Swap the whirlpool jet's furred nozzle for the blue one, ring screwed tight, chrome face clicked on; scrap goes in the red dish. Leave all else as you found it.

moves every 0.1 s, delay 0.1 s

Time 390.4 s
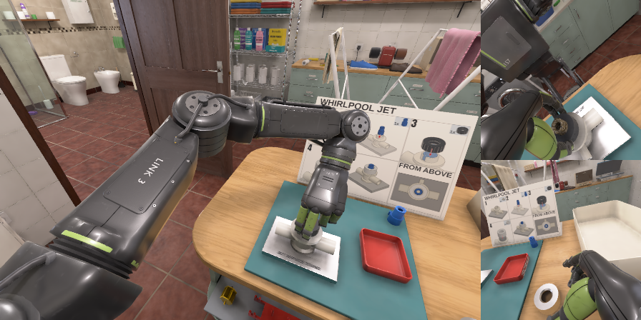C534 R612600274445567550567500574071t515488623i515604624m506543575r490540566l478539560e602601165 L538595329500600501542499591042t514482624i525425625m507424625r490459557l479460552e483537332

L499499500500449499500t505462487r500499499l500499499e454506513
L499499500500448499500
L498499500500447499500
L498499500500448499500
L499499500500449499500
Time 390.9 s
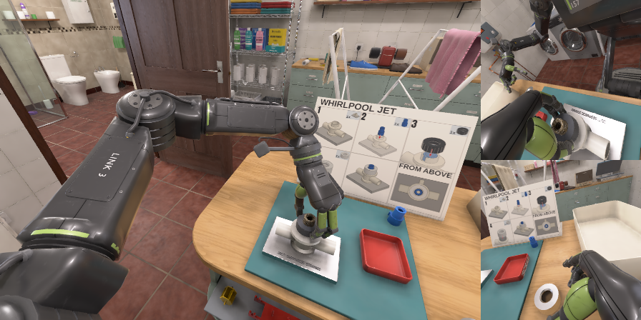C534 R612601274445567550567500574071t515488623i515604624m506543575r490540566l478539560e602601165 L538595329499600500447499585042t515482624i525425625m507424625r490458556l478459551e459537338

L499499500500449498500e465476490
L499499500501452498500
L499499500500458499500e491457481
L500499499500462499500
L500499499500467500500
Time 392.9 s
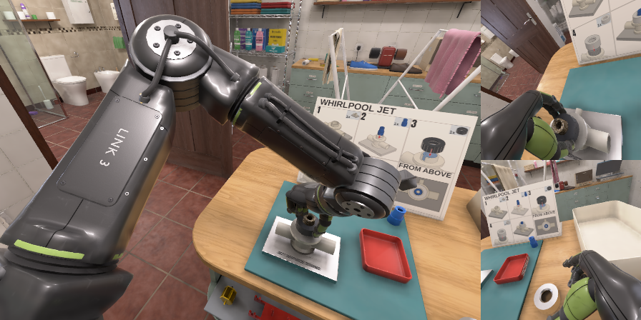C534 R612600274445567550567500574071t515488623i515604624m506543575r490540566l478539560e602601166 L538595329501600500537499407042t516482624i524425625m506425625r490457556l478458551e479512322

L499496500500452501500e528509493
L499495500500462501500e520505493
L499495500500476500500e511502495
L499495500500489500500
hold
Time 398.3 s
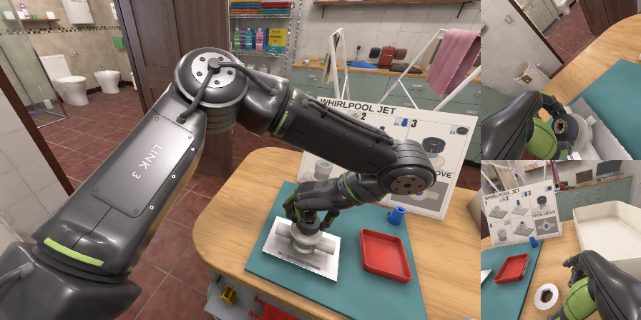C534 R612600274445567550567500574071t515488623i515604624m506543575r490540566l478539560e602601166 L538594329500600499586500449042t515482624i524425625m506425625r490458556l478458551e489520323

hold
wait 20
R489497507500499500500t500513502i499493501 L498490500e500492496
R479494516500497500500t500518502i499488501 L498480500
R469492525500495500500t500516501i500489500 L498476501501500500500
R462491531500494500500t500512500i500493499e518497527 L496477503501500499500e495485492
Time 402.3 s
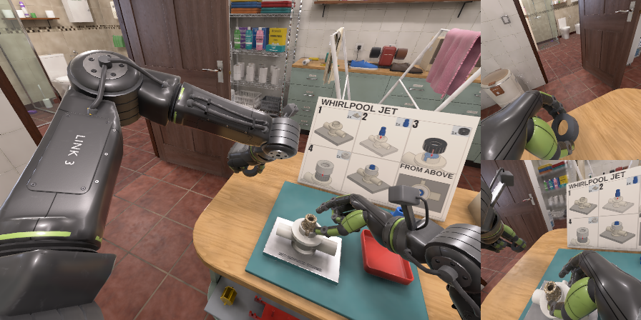C534 R542591327429565528537501593027t515518624i515576625m506543574r490540566l479539560e599608238 L507589373517591538587504450042t515482624i524425625m506425625r490458556l478458551e450522331

hold
R500499499
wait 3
R501499498 L501498498
R501499497 L502498498
hold
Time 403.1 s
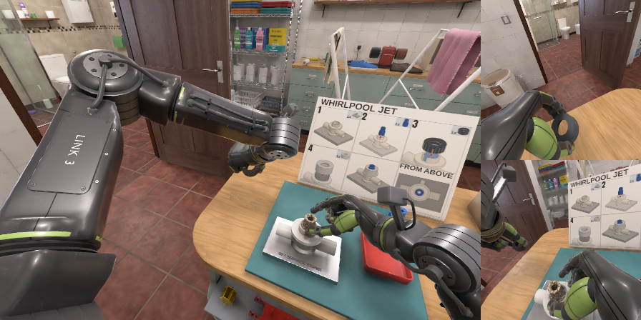C534 R541592327429565528537500593027t515518624i515576625m506543574r490540566l479539560e597609239 L507589373517591538587505450042t515482624i524425625m506425625r490458556l478458551e450522331

hold
hold
R498500500501500501500t500505500i500495500 Lt502462487r500499500
R495500500
R496500499t500505500
R499499499499500500500t500504500i500496500
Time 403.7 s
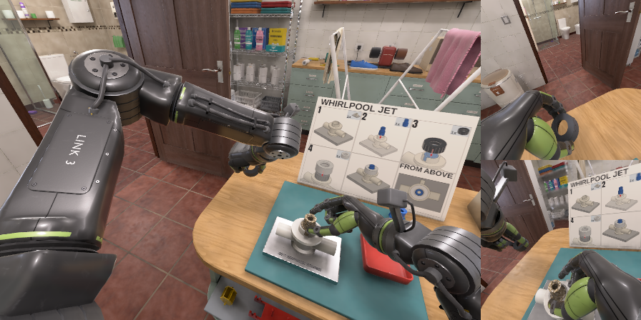C534 R540592327429564528537500593022t515521624i515572625m506543574r490540566l479539560e596609239 L507588373517591538587505450042t514482624i524425625m506425625r490457556l478458551e451522331

R500499499t500504500i500496500
R500499499501500500500t500504500i500496500
Rt500504500i500495500
Rt500504500i500495500
Rt500504500i500495500
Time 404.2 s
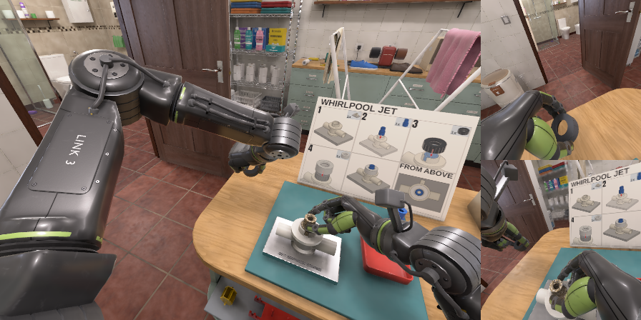C534 R539592327429564528537500593013t515527624i516567625m506543574r490540566l479539560e596610239 L507588373517591538587505450042t514482624i524425625m506425625r490457556l478458551e451522331

Rt500501500i500499500 Lt505462487i497520495
Rt500506498i500494498m500500499r500500499l500501499
Rt501511496i501489496m500500497r500500497l500500497
R500497499t501514496i502486496
R500488499m500500497r500500497l501500497
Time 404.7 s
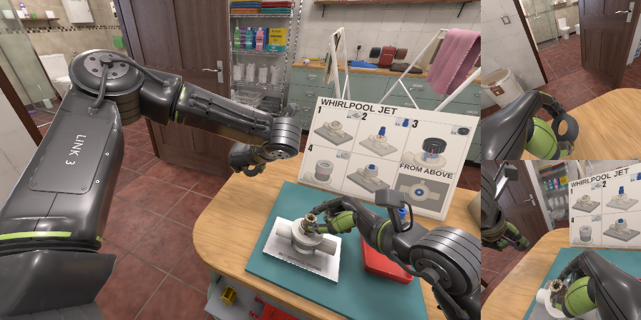C534 R539592327429564528537500593009t515529624i515564625m506543573r490540565l479539559e596610239 L507588373517591538587505450042t515482624i523425625m506425625r490457556l478458551e451522331

R500479498m500500497r500500497
R503475497500501500500m500500497r500500497l501501498
R509475497500502500500m500500497r500500497l500500498
R523477495500504500500e510489501
R537482492500507500500m500500497r500501497l500500498e515491491
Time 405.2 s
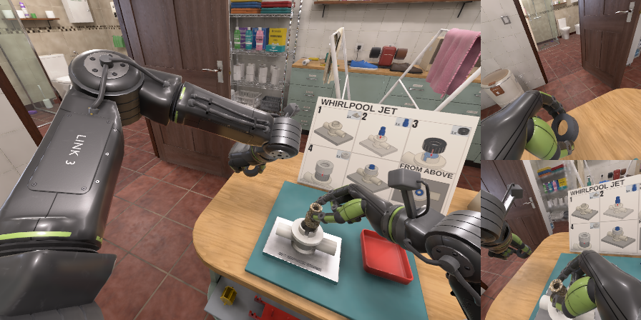C534 R541583327429564530539500592009t515530624i516564625m506544568r490540560l479540555e599604243 L507588373517591538587505450042t515482624i523425625m506425625r490457556l478458551e451522331

R546487490500509500500e519493482
R551493490500510500500m500500497l500501498e518496477
R551503490500510500500e515501472
R547514491500510500500m500501498r499501499l500501499e511506468
R539526492500510500500e504513466
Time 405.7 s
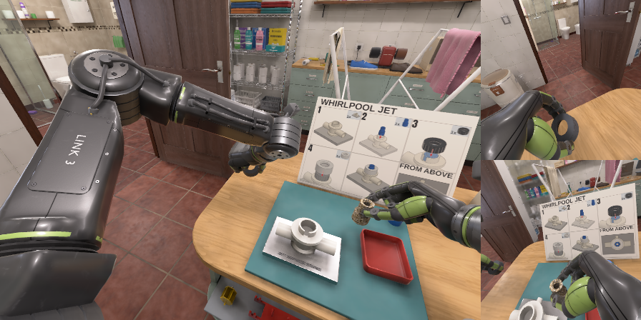C534 R566578323435564541553500584009t515530624i516564625m506544564r490541557l479540552e607601233 L507588373517591538587505450042t515482624i523425625m506425625r490457556l478458551e450522331

R532537493500510499500e498518465
R525538494500509499500m500501500r500502499l500501499
R520534495500507500500
R512529497500505500500
R505525498
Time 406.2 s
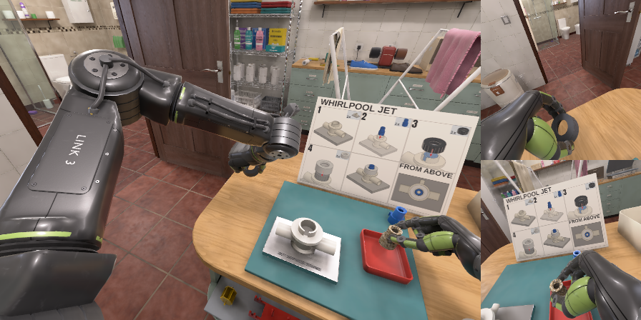C534 R584596320443564551567500574010t515530624i516564625m506545563r490543556l478542551e607609215 L507588373517591538587505450042t515482624i523425625m506425625r490457556l478458551e450522332

R501521499
R499517499
R499510499
hold
hold
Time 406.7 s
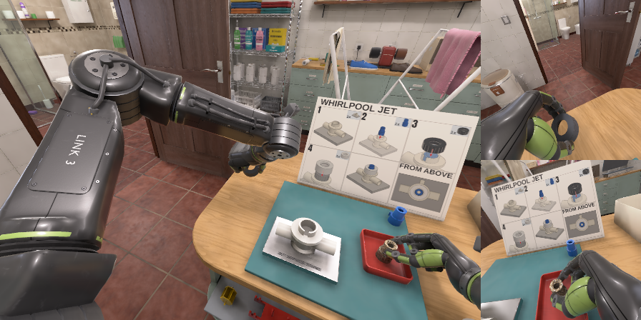C534 R585607320444564552568500573010t515530624i516564625m506545563r490543556l478542551e605613210 L507588373517591538587505450042t515482624i523425625m506425625r490457556l478458551e450522332

Rt501510498i501490497
R499499500500501500500t500503499i500497499
R499498500500500500500t500499500i500501500
Rt500497500i500503500
Rt500495500i500505500
R501497498t500485500i500515500m500499505r500498503l501499504
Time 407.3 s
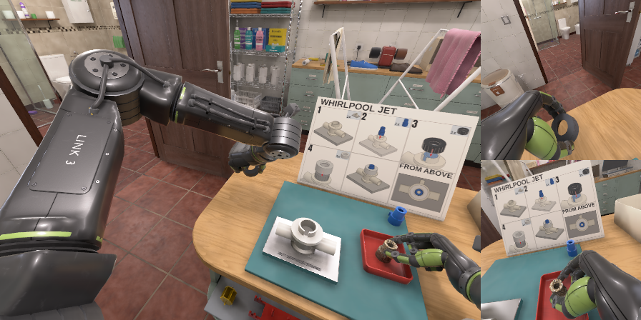C534 R585607320444564552568500573013t515528624i516566625m506545563r490543556l478542551e605613210 L507588373517591538587505450042t515482624i523425625m506425625r490457556l478458551e450522332

R504491494t500488500i500512500m500498507l500499503
R508484491500501500500m500498508r500498506l501498505e505495497
R511479491500504500500m500500506l500499503e505495500
R511478493500507499500l500500503
R509480498499512499500r500500502l500500503
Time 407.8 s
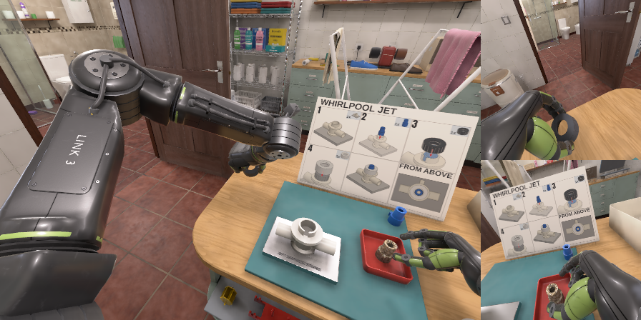C534 R588601318445564554570500571032t515515624i515579625m506543572r490541562l478540556e607611209 L507588373517591538587505450042t515482624i523425625m506425625r490457556l478458551e450522332

R505483503499516499500m500500501r500500502l501500502
R503486507499518499500r500500502
R502488508498518499500r500500502l501500501
R502490509498518499500
R502491510499518499500l500499501e497492529
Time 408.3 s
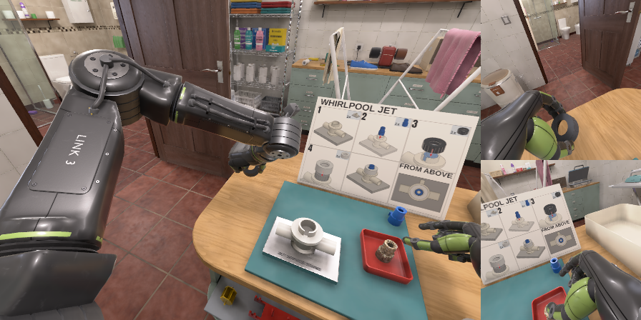C534 R593593320464567565588500548032t515514624i515579625m506544574r490540565l479540559e606610220 L507588373517591538587505450042t515482624i523425625m506425625r490457556l478458551e451522332

R501493511498518500500e517470522
R502495511498518500500e529452519
R506497511498519499500e523452521
R506499511498519500500e511460526
R503501512498518500500e502469528
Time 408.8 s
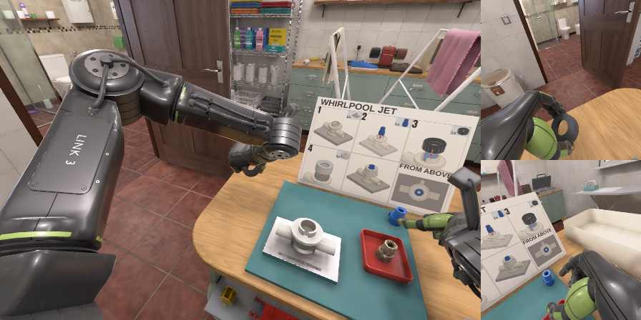C534 R596590327490569571599500514032t515514624i515579625m506544574r490540566l479539560e613593233 L507588373517591538587505450042t515482624i523425625m506425625r490457556l478458551e450522332

R502502511498518500500e495476529
R503503510499518500500e490483528
R502506510498518501500e488485527
R502509509498518501500e487484526
R502509509498518501500e486483525
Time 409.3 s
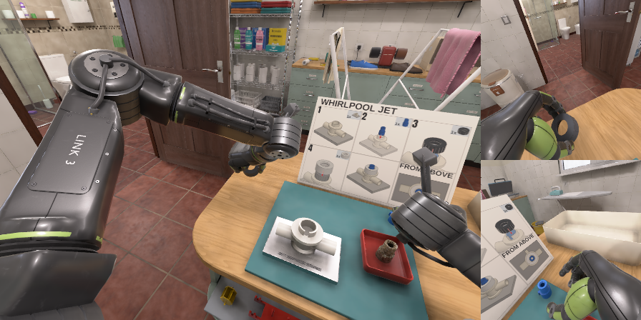C534 R599593333514571568598500479032t515514624i515579625m506544574r490540566l479539560e610580248 L507588373517591538587505450042t515482624i523425625m506425625r490457556l478458551e450522331

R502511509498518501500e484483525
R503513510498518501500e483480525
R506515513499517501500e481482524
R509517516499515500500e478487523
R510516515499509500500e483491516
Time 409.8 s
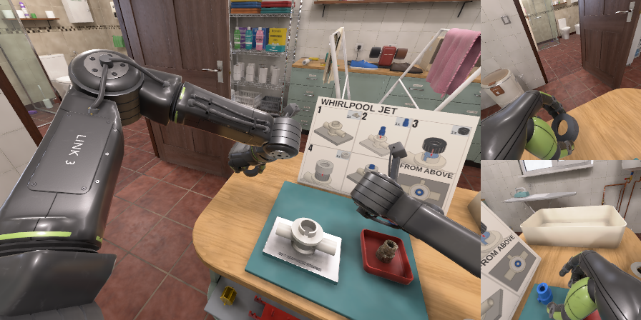C534 R602600339536574557585500447032t515514624i515579625m506544574r490540566l479539560e602570261 L507588373517591538587505450042t515482624i523425625m506425625r490457556l478458551e451522331

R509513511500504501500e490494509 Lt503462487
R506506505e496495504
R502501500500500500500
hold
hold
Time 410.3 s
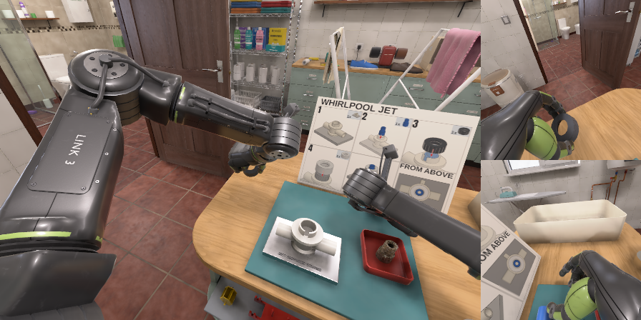C534 R605606344541574553579500439032t515514624i515579625m506544574r490540566l479539560e596567266 L507588373517591538587505450042t515482624i523425625m506425625r490457556l478458551e450522331

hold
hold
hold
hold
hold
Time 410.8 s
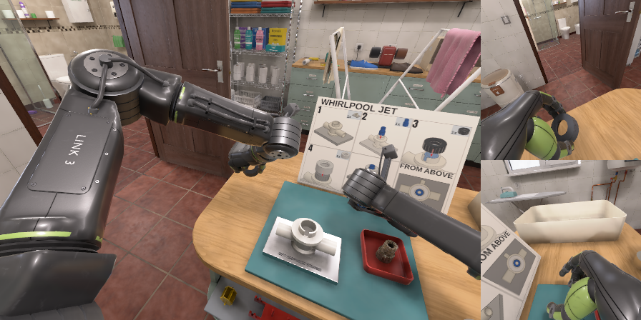C534 R605606344541574553580500440032t515514624i515579625m506544574r490540566l479539560e596567266 L507588373517591538587505450042t515482624i523425625m506425625r490457556l478458551e450522331

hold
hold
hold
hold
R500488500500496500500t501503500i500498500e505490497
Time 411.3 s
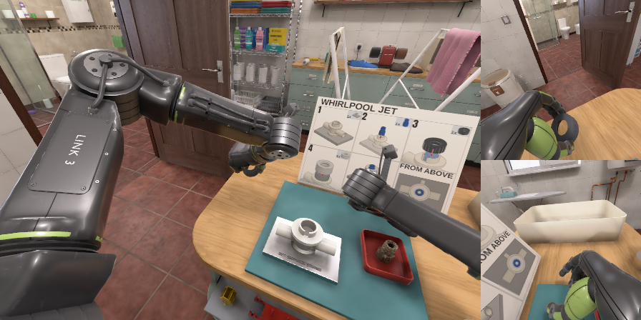C534 R605606344541574553580500440032t515514624i515579625m506544574r490540566l479539560e596567266 L507588373517591538587505450042t515482624i523425625m506425625r490457556l478458551e450522331

R500478501500492500500t501508500i500493500m500500499r500500499l500501499e509478496
R500478501501487500500t500503500i500497500m500500501r500500501l501500500e514473492
R499484501501483500500t500508499i500492499m500500499r500500499l500500499e517473486 Le501502501
R500488502500481500500t500498500i500502500m500500501r500500501l500500501e518476483
R500490503500481500500e516484484
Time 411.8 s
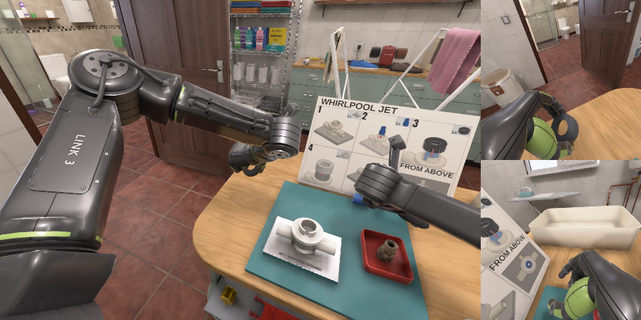C534 R605598346530574561590500455023t515520624i515574625m506544574r490540566l479539559e603556262 L507588373517591538587505450042t515482624i523425625m506425625r490457556l478458551e450522331

R500492503501481500500
R500492503501481500500
R500492504501481500500
R499493504501481500500
R499494505501481500500
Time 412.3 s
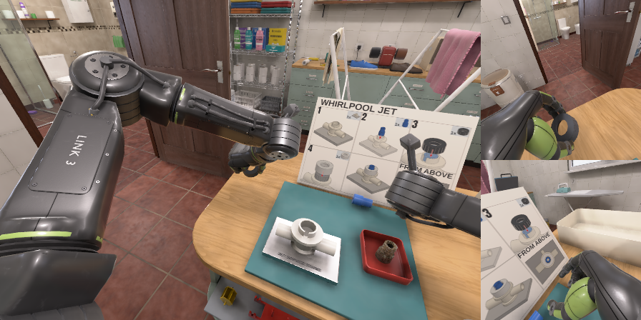C534 R604595349507573568600500490027t515518624i515576625m506544575r490540566l478539560e611551252 L507589373517591538587505450042t515482624i523425625m506425625r490457556l478458551e450522332

R499496507501482500500
R498498508501482500500
R498499507500481500500
R498501507501481500500
R499502506501481500500
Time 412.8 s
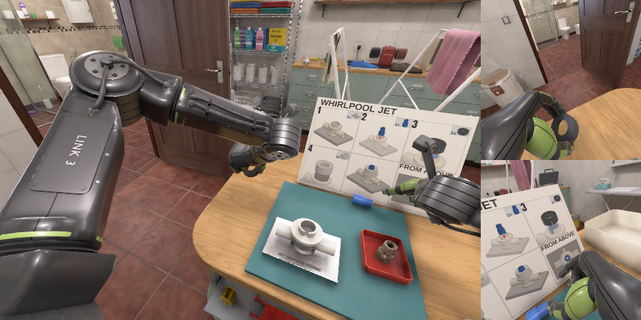C534 R602593353482573566597500526027t515518624i515577625m506544575r490540566l478539560e617551245 L507589373517591538587505450042t515482624i523425625m506425625r490457556l478458551e450522332

R500504505501481501500l500500499
R499505505500481501500e504508493
R500507505500481500500e502507496
R500508505501481500500e500502499
R499508504501482500500
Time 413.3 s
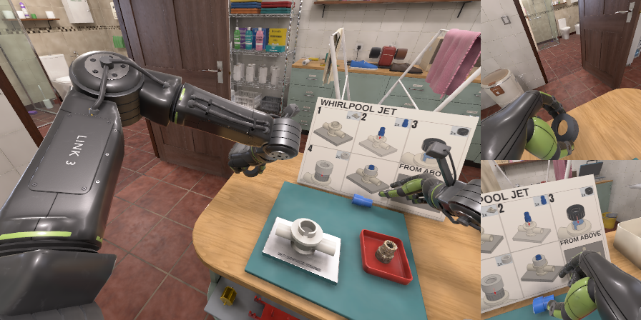C534 R600597356459572556581501559028t515517624i515577625m506544575r490540566l478539559e619554241 L507589373517591538587505450042t515482624i523425625m506425625r490457556l478458551e450522332

R499506504501482500500
R500506504501482500500
R500507504501483500500
R499507504500484500500
R498506503500486500500
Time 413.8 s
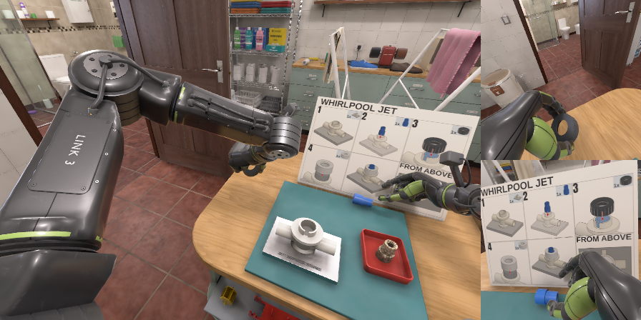C534 R600601359442571540556500583028t515517624i515577625m506544575r490540566l478539559e618558243 L507588373517591538587505450042t515482624i523425625m506425625r490457556l478458551e450522331

R498503501501491500500
hold
hold
hold
R500499499
